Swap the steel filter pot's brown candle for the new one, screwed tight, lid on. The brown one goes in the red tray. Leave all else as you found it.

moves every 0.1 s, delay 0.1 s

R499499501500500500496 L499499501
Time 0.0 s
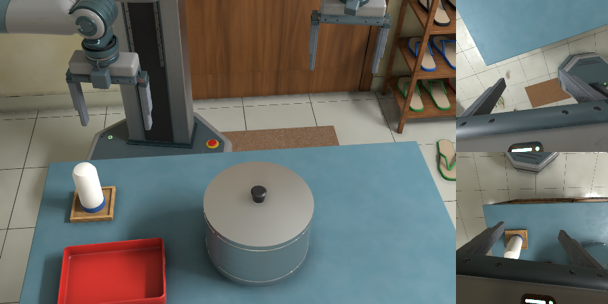C545 R438704473500600500599500489128e358645501 L563693505500600500401500511128e593648582

R497498503500502500500
R493496506500505500489
R485493511500512500500
R477489517500520500484
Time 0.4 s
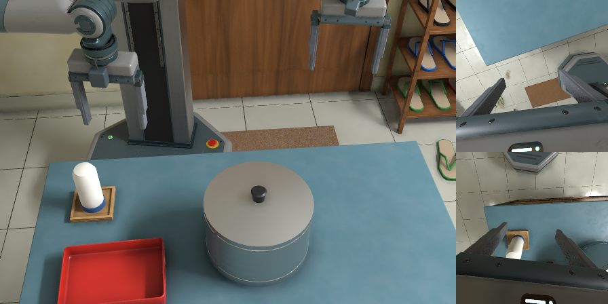C545 R437704474500600500599500485113e357645502 L563693505500600500401500511128e593648581

R467486523500530500500
R459482529500537500483
R453480532500541500500
R451479534500543500489
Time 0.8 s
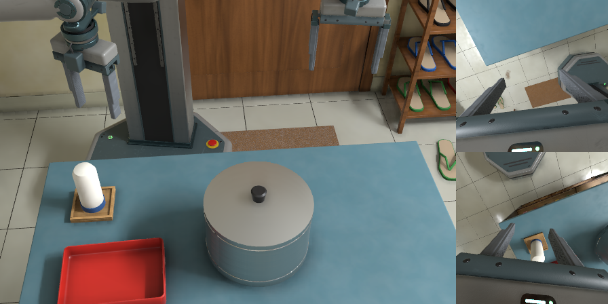C545 R425699482500600499587500451080e346643503 L563693505500600500401500511128e593648581

R454481532501541500500
R460483529501537500496
R469487523501528500500
R478490517501520500500
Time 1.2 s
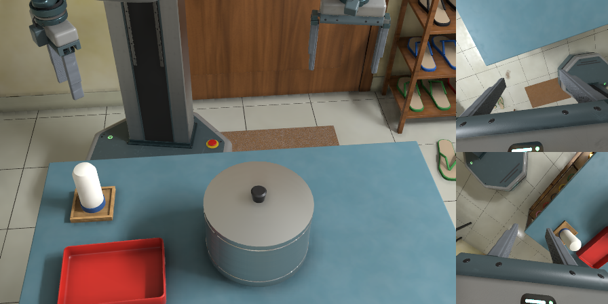C545 R410693492500600499555499416065e329639508 L563693505500600500401500511128e593648582

R487494510501511500500
R493497505
hold
hold
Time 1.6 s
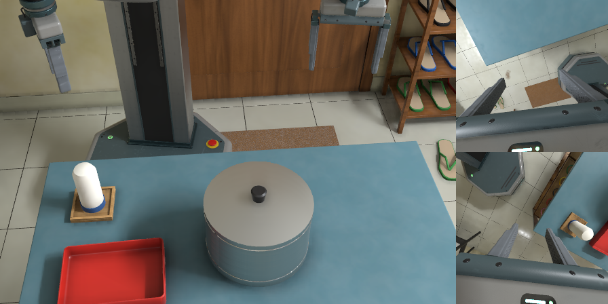C545 R406691495500600500543500410065e323637511 L563693505500600500401500511128e593648582

hold
hold
R499499502
R498498502500501500500
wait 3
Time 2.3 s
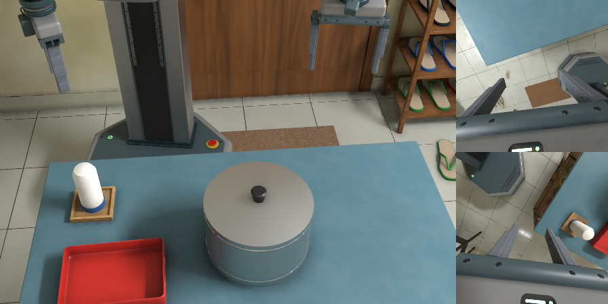C545 R406691495500600500543500410065e323637511 L563693505500600500401500511128e593648581

B500501500
B503506500
B508515500
L501500500 B514526500
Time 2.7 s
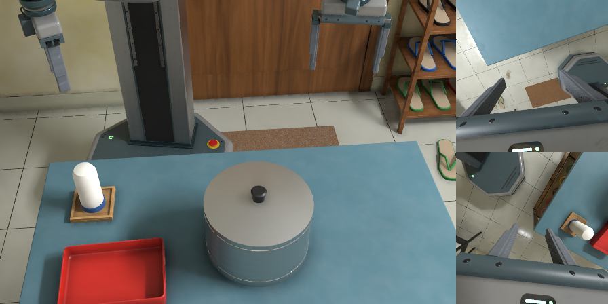C545 R406690495500600500542500409065e324637511 L564693505500600500401500511128e594648581

B518536500
B522545500
B526551500
B528555500
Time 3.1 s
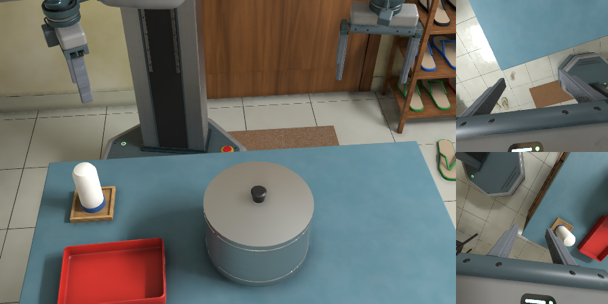C545 R422691484500600500542500409065e338637502 L580693494500600500401500511128e607648572

B529558500
B530559500
R499499502 B530557500
B528554501
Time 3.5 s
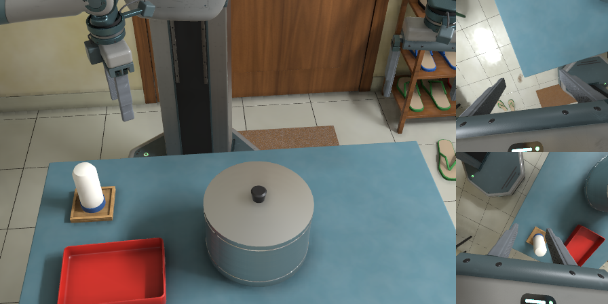C545 R443691471500600500542500409065e361637487 L601693481500600500401500511128e630648557

B525550501
B521543500
B517534500
B512524500
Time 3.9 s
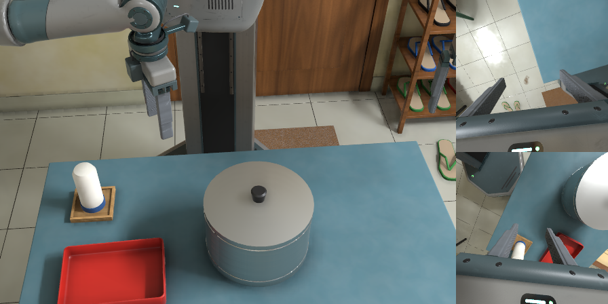C545 R465691456500600500543500409065e381637473 L623694466500600500401500511128e651648544

B507514500
hold
hold
hold
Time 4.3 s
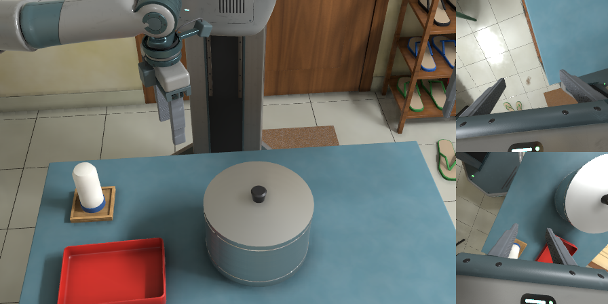C545 R470691454500600500543500409065e387637469 L627693463500600500401500511128e657648540

hold
hold
R500499500500505500500 L495499499499501500500
R499499501500511500500 L487498497498502500494
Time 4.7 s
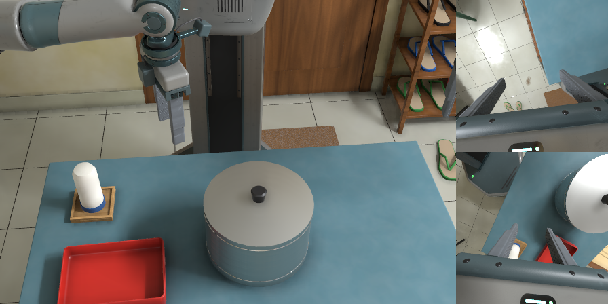C545 R470691454500600500542500409065e387637469 L627693463500600500401500511128e657648540

R498499502500523500500 L474497493497504500500
R499499502500534500500 L464497489495507501491
R499499501500545500500 L452497484493509501500
R500499500500553500500 L444497482492510502494
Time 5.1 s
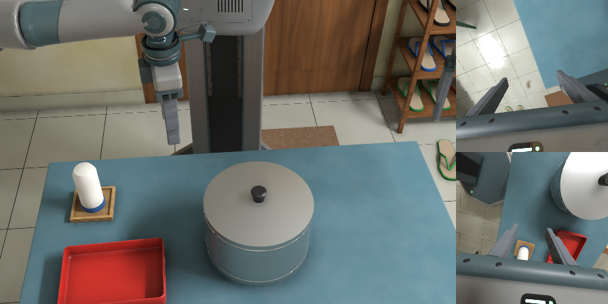C545 R470691454500600500514500401065e387636469 L618693460499600496401500517115e657647537

R500500501500558500500 L438497481492511502500e493476472
R500500501499560500500 L436496480492512503494e491471469
R500500501499560500500 L436496480491512504500
R500499501499560500500 L436496480491512504493
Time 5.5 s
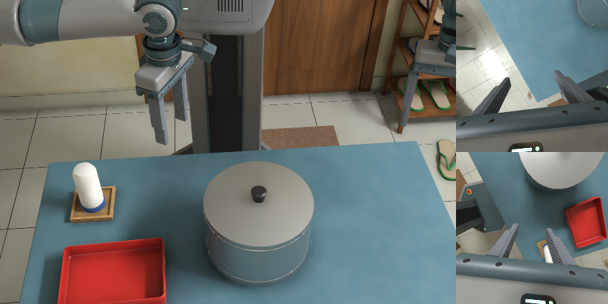C545 R470691454500600500455500411065e387634469 L600692454497599488404501528103e655639527

R500499501500560500500 L436496480491512504500
R500499501500560500500e501489502 L435496480492512504494e481465462
R500500500500560500500 L435496480492512505500e477465462
R500499500500560500500 L435496480492512505493e476469462
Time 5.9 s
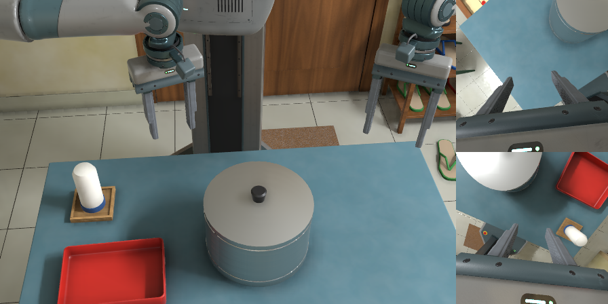C545 R470691454499600500407500463065e388631470 L578692446491597479409501541090e649628515

R500499501500560499500 L435495480492512506500e473472462
R500499501499559500500 L435495480492511506494e469469462
R500499501499554500500 L434495480492511506500e467470462
R500499501500547500500 L434495480492512506494e464471462
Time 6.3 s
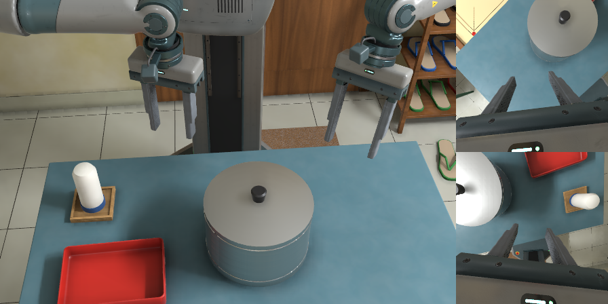C545 R471691453500600500409500542065e387627471 L553691438481594472416500555077e640617502

R499499501500535500500 L434496480492512506500e462476462
R500499501500524500500 L436496481492512506495e459473466
R500499501500513500500 L441496482493511506500e462480469
L449495485494509506500e467486474
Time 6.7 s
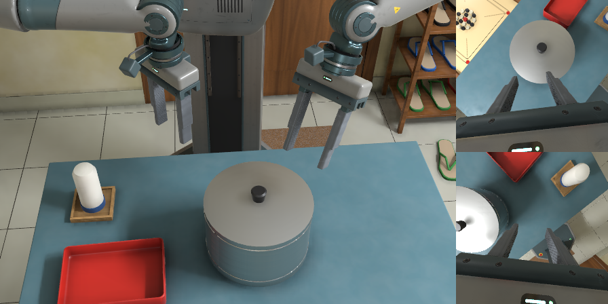C545 R471691453500600500432500573065e388624471 L534690432473591468424500565066e627606489

R499499502 L462496489496507505500e477495480
L474497493497505503500e485499486
L486498497
L493498499499501501500
